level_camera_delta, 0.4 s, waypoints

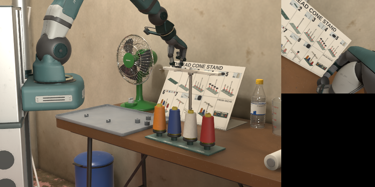R 151 206 1681, 0 100 1, 82 0 57, 8, tips 15 29 124, 15 60 125, 6 44 63. Base. Camera 1233, 0 19 98, 100 0 0

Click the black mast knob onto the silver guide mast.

R533429406500520500492t501514496i502487496m500500500 B500500500
